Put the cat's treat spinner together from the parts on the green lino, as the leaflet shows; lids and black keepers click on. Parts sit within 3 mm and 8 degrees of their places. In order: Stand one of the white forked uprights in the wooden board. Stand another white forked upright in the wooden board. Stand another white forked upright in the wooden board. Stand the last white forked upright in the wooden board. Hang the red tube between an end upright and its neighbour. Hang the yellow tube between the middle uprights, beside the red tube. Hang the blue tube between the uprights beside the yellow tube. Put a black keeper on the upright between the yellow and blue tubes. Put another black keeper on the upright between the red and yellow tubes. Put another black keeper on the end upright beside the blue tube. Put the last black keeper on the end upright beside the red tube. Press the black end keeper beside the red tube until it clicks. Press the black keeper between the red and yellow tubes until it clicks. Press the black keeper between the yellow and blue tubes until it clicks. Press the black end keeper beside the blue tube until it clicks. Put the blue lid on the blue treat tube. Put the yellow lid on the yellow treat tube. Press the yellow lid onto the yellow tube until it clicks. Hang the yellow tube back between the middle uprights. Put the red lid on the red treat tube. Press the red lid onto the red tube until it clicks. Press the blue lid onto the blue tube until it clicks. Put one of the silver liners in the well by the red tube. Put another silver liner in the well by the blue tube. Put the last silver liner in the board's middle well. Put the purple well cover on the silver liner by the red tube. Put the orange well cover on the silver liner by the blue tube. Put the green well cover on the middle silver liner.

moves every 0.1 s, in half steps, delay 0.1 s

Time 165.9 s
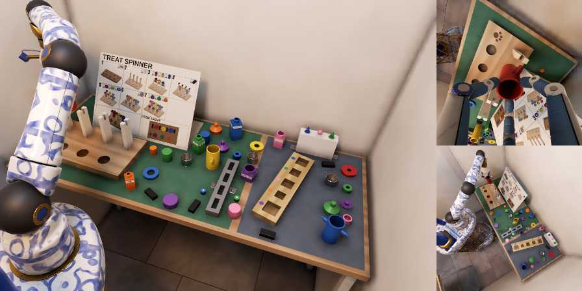C541 R379658493501600500534500594041t500473646i525515646m475514646e420593422

R500544500
R502518500
hold
hold
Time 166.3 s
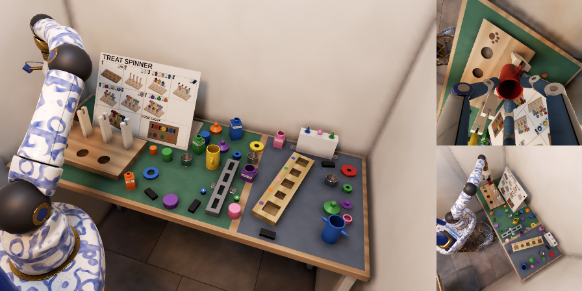C541 R378666493500600501534499594041t500473646i525515646m475514646e421597424

hold
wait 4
R505508503498500498500
R508516509
R506522509
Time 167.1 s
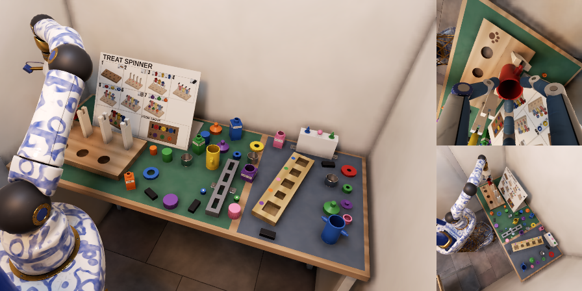C541 R379667493501600500534500594041t500473646i525515646m475514646e421598425

R503520504i470480481m531482482
R502518500
R502518500
R500518500
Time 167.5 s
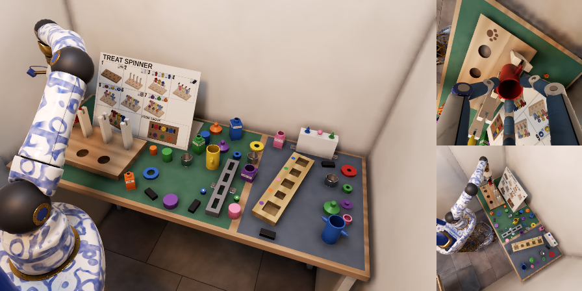C541 R380671494501600499534500594041t500472646i525514646m475514646e422599426

R500518500
R500512500
hold
hold
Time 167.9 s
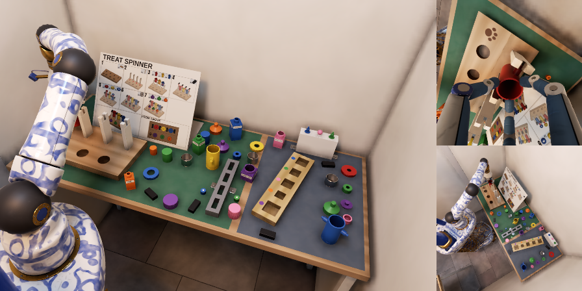C541 R380675494501600500534500594041t500472646i525514646m475515646e422600426

Rt500520492i475485488m524485488
Rt500507498i491495497m509494497
Rt500499500i501500500m499500500
Rt500499500i501500500m499501500
Rt500499500i501501500m499501500
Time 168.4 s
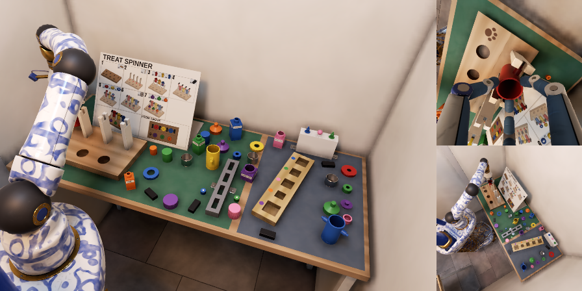C541 R380674494501600500534500594046t500470646i527515646m473516646e422600426

Rt500498500i501501500m499501500
Rt500497500i502501500m498502500
Ri502501500m498502500
Rt500498500m498501500
Rt500498500
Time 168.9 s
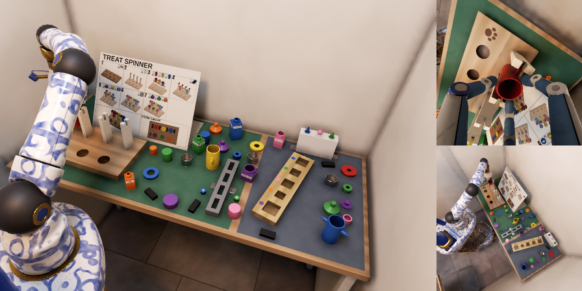C541 R380675494501600500534500594050t500468646i529516646m472517646e422600426

hold
Ri501501500m499500500
Rt500499500
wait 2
R500490500t500497500i503502500m497502500
R502478498
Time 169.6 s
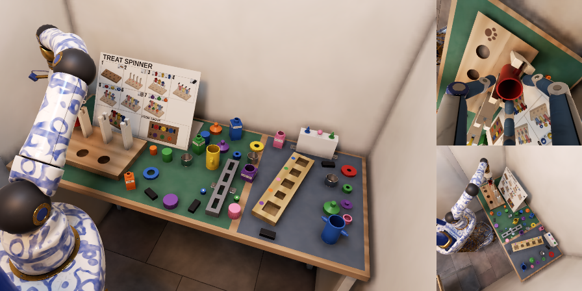C541 R380675494501600500534500594054t500465647i530517647m470517646e422600426

R509464492i502501500
R519458482500498500500
R542470462500496500500
R563486444500494500500
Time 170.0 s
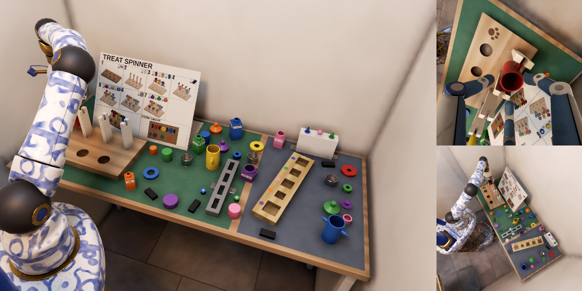C541 R382668493501600500534500594060t500462647i533519647m467519646e424597424

R576496436498494500500
R572498438498494500500
R558500449498494500500
R542500462
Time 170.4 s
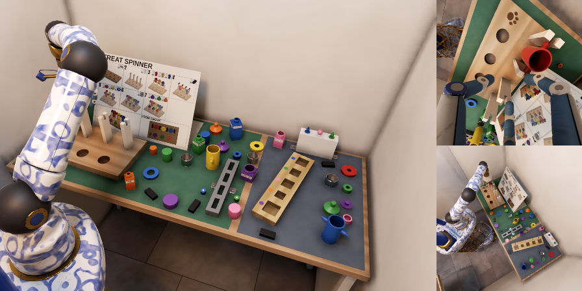C541 R397666479500600500529500596060t500462647i533519647m467519646e438587409

R523500480
hold
hold
hold
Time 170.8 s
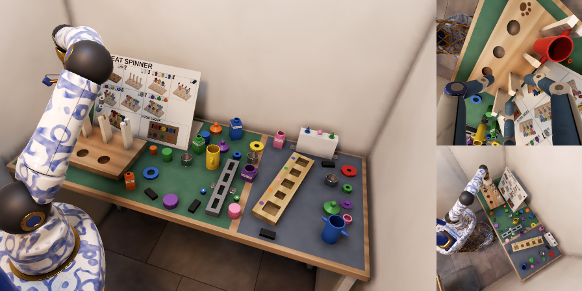C541 R401666476500600500528500596060t500462647i533519647m467519646e440586406

R500500500 B500499499
B501494492
B502483478
B503470461
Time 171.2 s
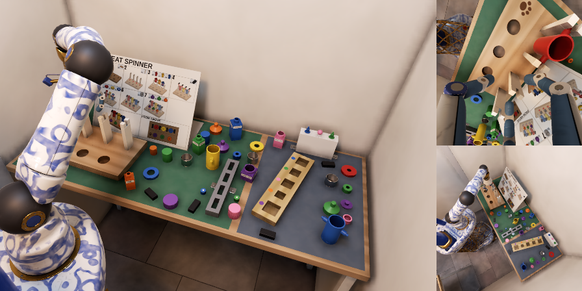C541 R404666476500600500529500596060t500462647i533519647m467519646e444586407

R506500501500500500500 B504458447
B505450436
B505445429
B505443427
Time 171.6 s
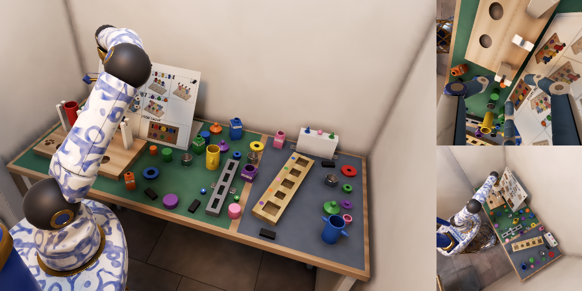C541 R443666478501600499544500590060t500462647i533519647m467519646e474586403

B504444429
B504449435
B504457444
B504467457
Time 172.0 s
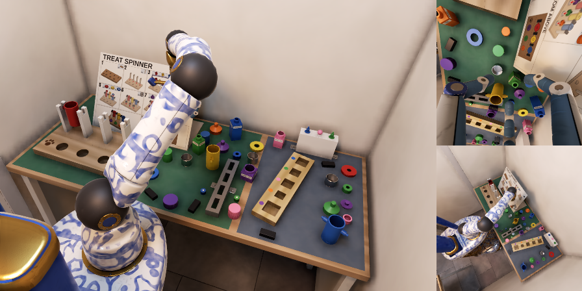C541 R492666472500600499561500579060t500462647i533519647m467519646e505586392

B503479473
B501491489
hold
hold
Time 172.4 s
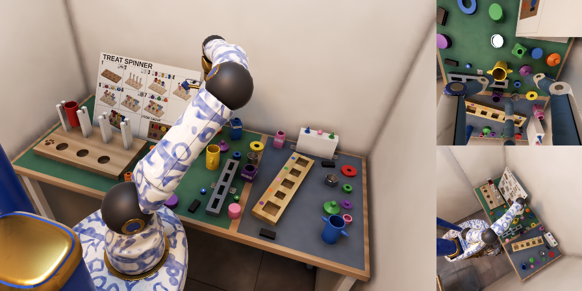C541 R508666467500600499566500575060t500462647i533519647m467519646e513586389

hold
hold
hold
R502500498
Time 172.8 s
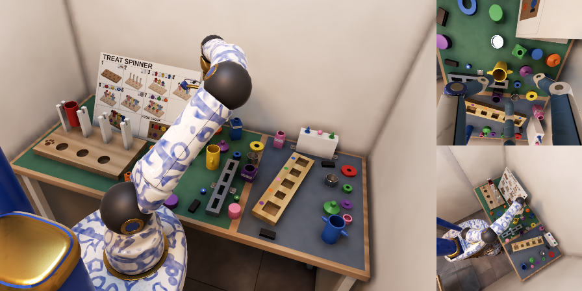C541 R507666468500600499566500575060t500462647i533519647m467519646e513586389

R508508486500498500500
R514518473
R516536465502496500500
R518552464502494500500
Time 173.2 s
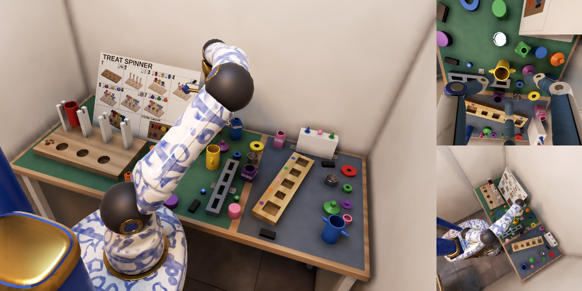C541 R509670463500600500565500576060t500462647i533519647m467519646e515586385

R514556475
R508550486
R501532496
R500514498
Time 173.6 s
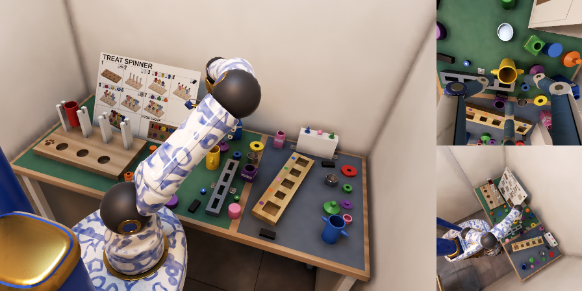C541 R511680459500600500563500577060t500462647i533519647m467519646e517587384

R500502500
hold
hold
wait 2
R498516498
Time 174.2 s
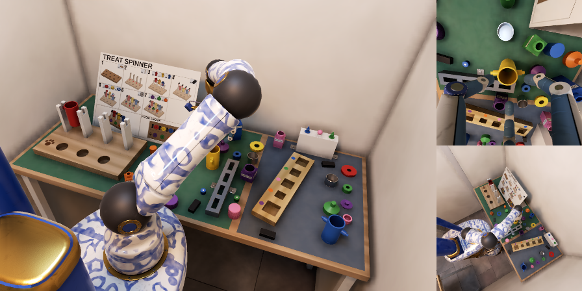C541 R511680459500600500563500577060t500462647i533519647m467519646e518588384

R495532495498498500500
R495542495
R497542496
R498534498
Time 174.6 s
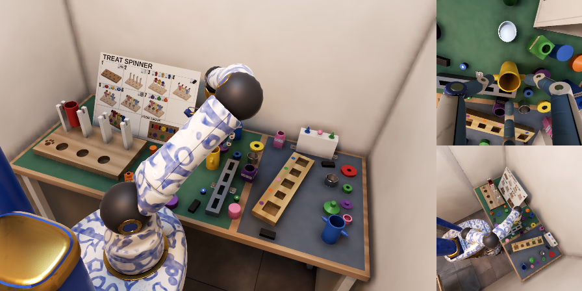C541 R510688459500600499563500578060t500462647i533519647m467519646e519591386

R500524500
R500512500
hold
hold
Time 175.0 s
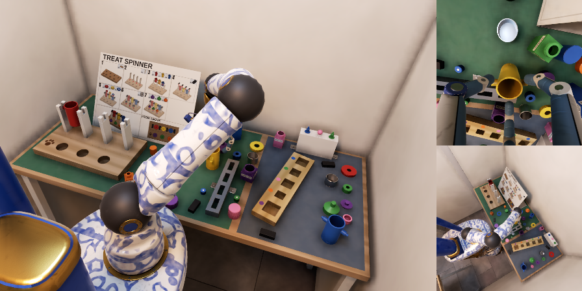C541 R510692459500600499563500578060t500462647i533519647m467519646e520592387

hold
Rt500505500i495497500m504497500
Rt500511500i490494500m509494500
Rt500511500m510494500
Rt500506498i492495497m508495498
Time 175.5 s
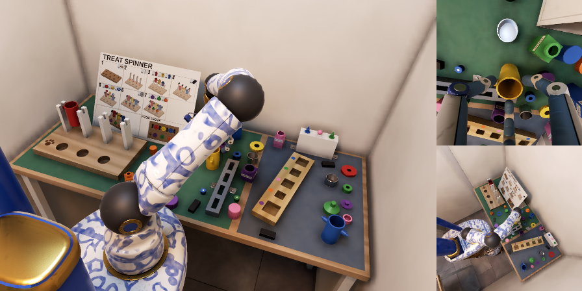C541 R510691459500600500563500578045t500470647i526515647m473515647e520592387

Rt500514494i481489491m518490492
Rt500524488i470483482m529483483
Rt500526488i469482481m531483482
hold
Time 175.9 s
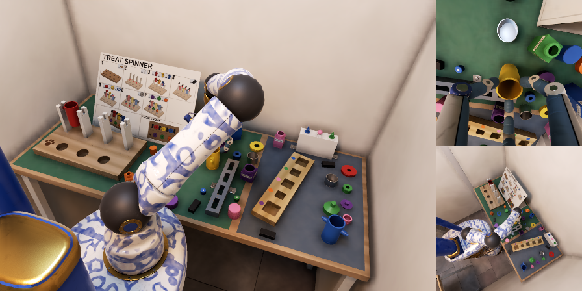C541 R510691459500600500563500578041t500472645i525514646m475514646e520592387

Rt500524489
hold
hold
R500482500
R494460501
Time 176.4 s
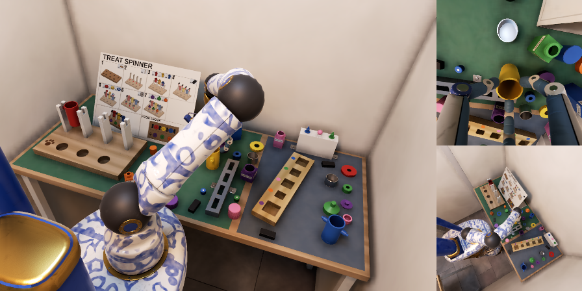C541 R510690459500600499563500578041t500472645i525514646m475514645e520591387

R476434500500496500500
R452420502500488500500
R423418503500480500500
R399426506500470500500
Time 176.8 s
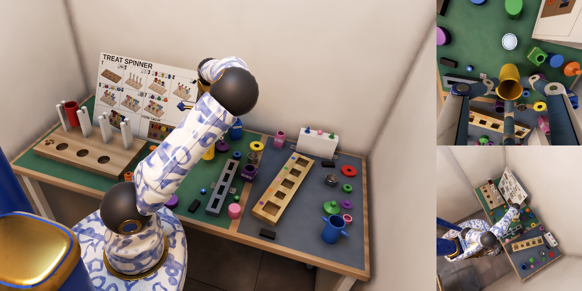C541 R504677459500600500558500581041t500472645i525514646m475514645e516587384

R385434506500462502500
R383436506498458502500
R383438506498454500500
R382440511500452500500
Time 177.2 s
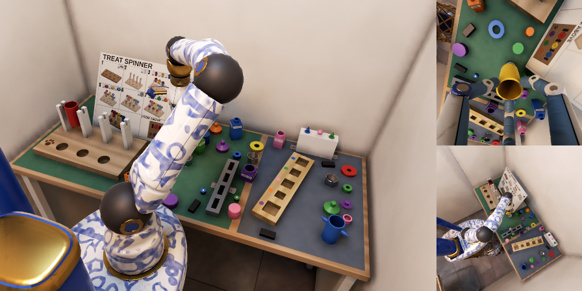C541 R481663461500600500535500594041t500472645i525514646m475514645e508581386

R381446515500450502500
R380452519498448502500
R376458524498446500500
R379466527500448500500
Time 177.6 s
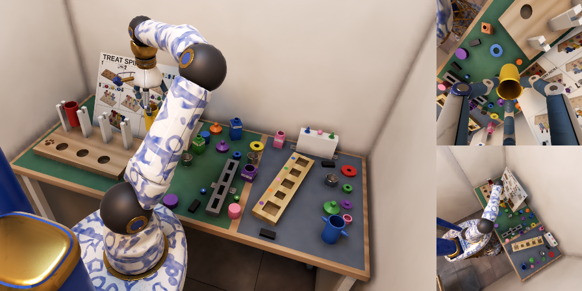C541 R456652464500600500498500600041t500472645i525514646m475514645e500580395

R399478526500458502500
R423486524500468502500i468483482m530483482
R437492521500474502500e472530550
R454494514502480502500e505564564
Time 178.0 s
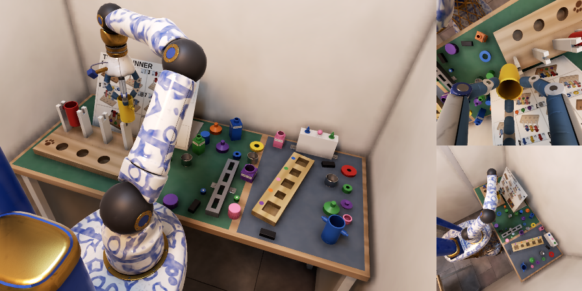C541 R436648470500600499470501595041t500472645i525514646m475514645e490584408

R481498507e519558549
Re514528520
hold
hold
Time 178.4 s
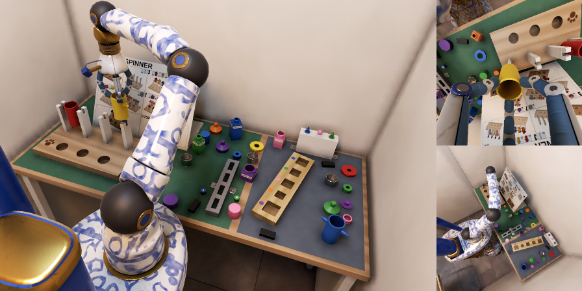C541 R432647472500600500464500593041t500472645i525514646m475514645e491593417

hold
R504498501500502500500 B500500501
R508498501 B500501503
R513500502500502500500 B500501505
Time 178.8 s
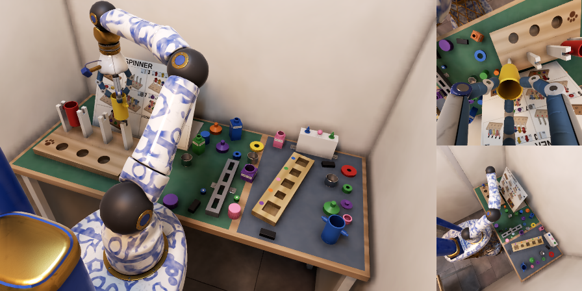C541 R432647472500600500464500593041t500472645i525514646m475514645e491593417

R514500502500502500500 B500501507
R519498503500504500500 B500501510
R523498502500506500500 B500502512
R527500503500506500500 B500502513
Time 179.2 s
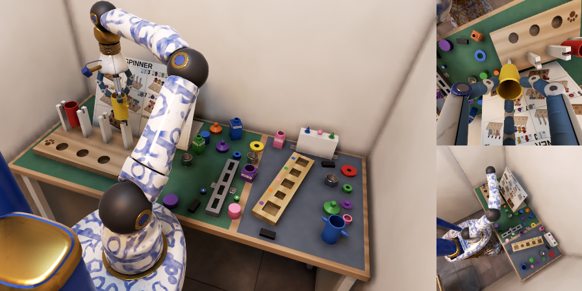C541 R432647472499600500464500593041t500472645i525514646m475514645e491593417

R531500505500506500500 B499502514
R535498504500506500500 B499502516
R537498504500506498500 B500503518
R540500505500508498500 B500503520
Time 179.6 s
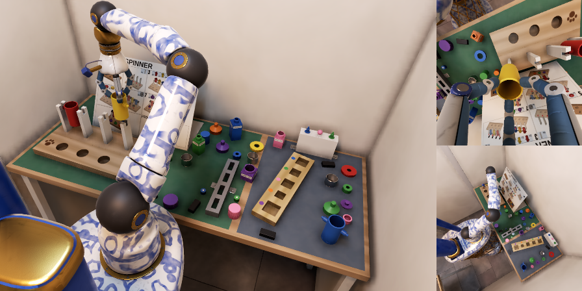C541 R432647472499600500464500593041t500472645i525514646m475514645e491593416

R544500506500508500500 B500503521
R545498504500508500500 B499503522
R547498504500510500500 B500503522
R548500506500510498500e528504487 B500504523
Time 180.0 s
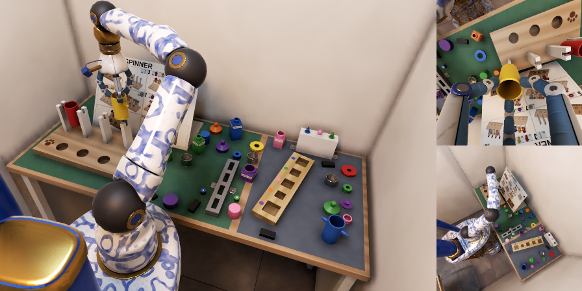C541 R432647472500600500464500593041t500472645i525514646m475514645e490592415

R552500505500510500500 B500504524
R552500507500510500500 B499504525
R552500505500510500500 B499503525
R552500507500510498500t500523490i469483482m531484482 B499504525
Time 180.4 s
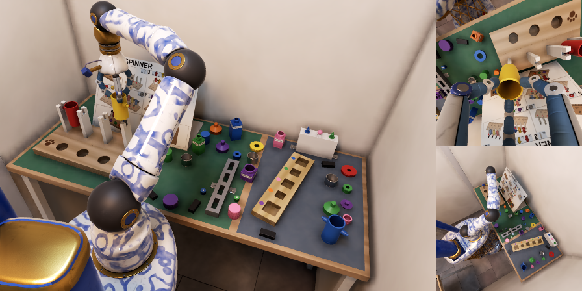C541 R432647472499600500464500593041t500472645i525514646m475514645e490593415

R552500507500510498500 B500504526
R552498507500510500500 B500504526
R552498505500510500500 B500503525
R552498505500510500500 B499504524
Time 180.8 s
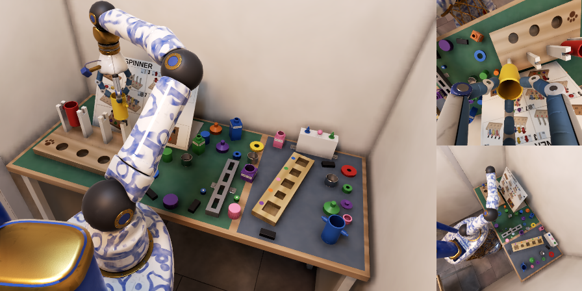C541 R432647472499600500464500593041t500472645i525514646m475514645e488593414

R548500506500510498500 B499504524
R546500506500508498500e524506488 B499504523
R546500506500508500500 B500503522
R546500506500508500500 B500503520
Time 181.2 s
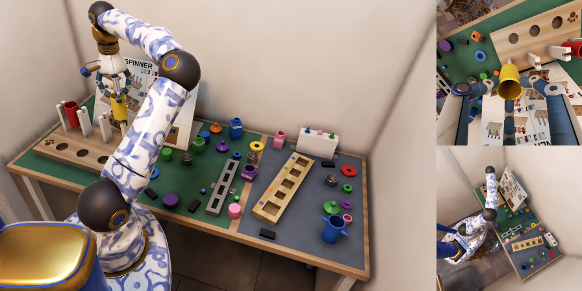C541 R432647472500600500464500593041t500472645i525514646m475514645e487593413

R540500505500508500500 B500503519
R535498504500508500500 B499503518
R533498504500506500500 B500502517
R531498503500506498500 B500502515
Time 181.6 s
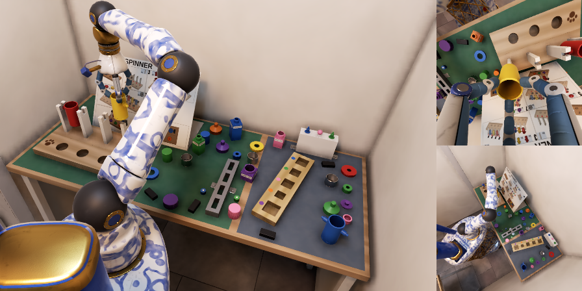C541 R432647472499600500464500593041t500472645i525514646m475514645e486593413

R527500503500506498500 B500502514
R523500504500504500500 B499502512
R521500502500504500500 B500501510
R517500503 B500501507
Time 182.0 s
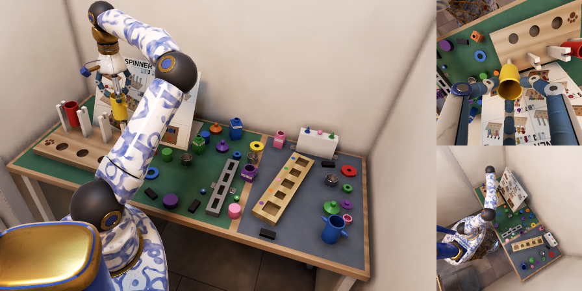C541 R432647472500600500464500593041t500472645i525514646m475514645e485593412

R511500502500502500500 B500501505
R506498501 B500501504
R504498499
hold
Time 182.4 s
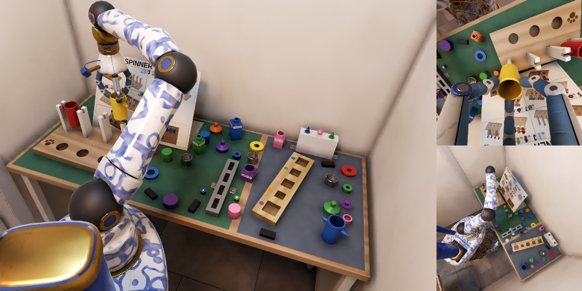C541 R431647472500600500464500593041t500472645i525514646m475514645e485593412

hold
hold
R485500507500498500500
R464500514500494500500
R438500527500486500500
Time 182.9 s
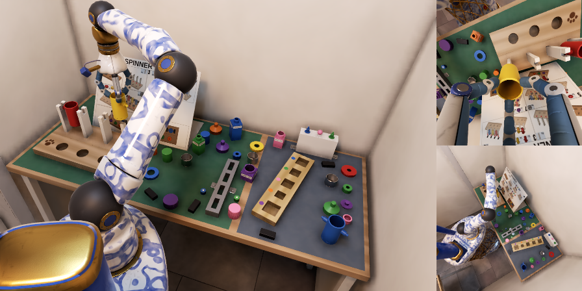C541 R431647472500600500463500593041t500472645i525514646m475514645e484593413

R415500535500478500500
R398500544502472500500
R392506545502468500500
R411540536502470500500
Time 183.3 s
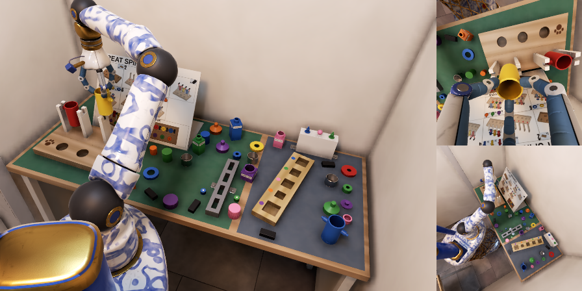C541 R415648480500600499451501587041t500472645i525514646m475514645e470596423

R438574527502474502500
R470584515502484502500
R491574506
R500544500
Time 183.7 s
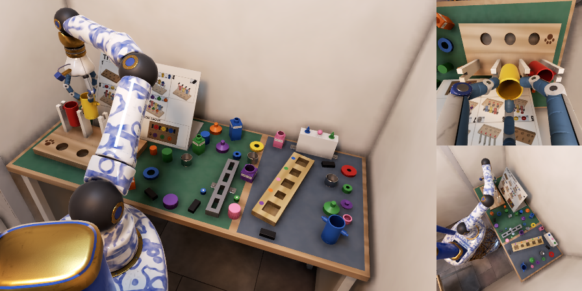C541 R400662486501600499435501576041t500472645i525514646m475514645e460606432

R502518500
Rm532484481
hold
hold
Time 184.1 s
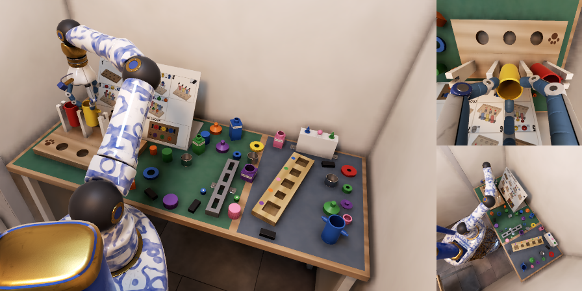C541 R400666486500600500436500576041t500472645i525514646m475514645e461606432

hold
hold
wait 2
R501508506e501512506
R502518510502500500500
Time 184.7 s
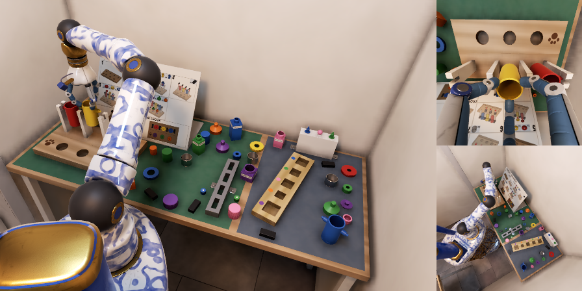C541 R401667486500600500436500576041t500472645i525514646m475515645e461607432

R501522508
R502518502
R502518500
R500518500
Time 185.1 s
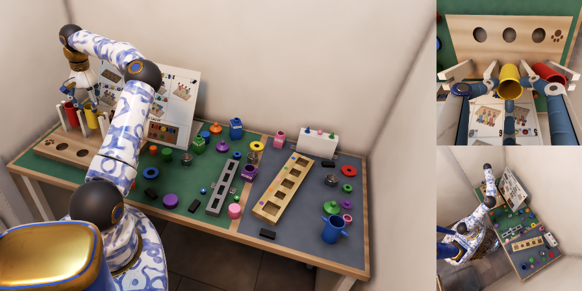C541 R401671487500600501435500576041t500472645i525514646m475515645e462609433

R500518500
R500516500
R500510500
R500504500
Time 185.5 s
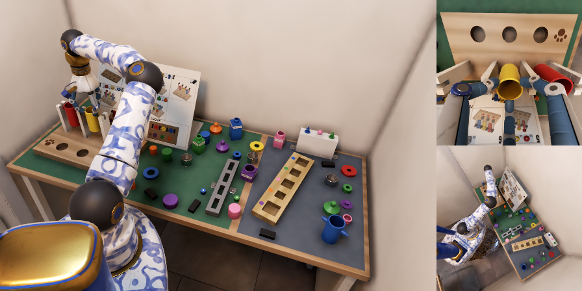C541 R401674487500600501435500576041t500472645i525514646m475515645e462610434

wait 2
Rt500517493i475487488m525487487
Rt500506498i491495497m509495497
Rt500499500i501500500m499500500
Rt500499500i501500500m499501500
Rt500499500i501501500m499501500
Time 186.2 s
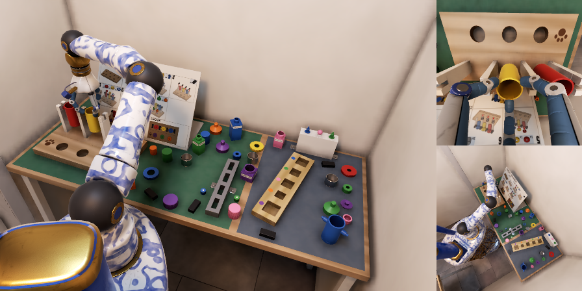C541 R401674487500600501435500576044t500471646i527515646m474515646e462611434

Rt500498500i501501500m499501500
Rt500498500i502501500m499501500
Rt500498500m499501500
hold
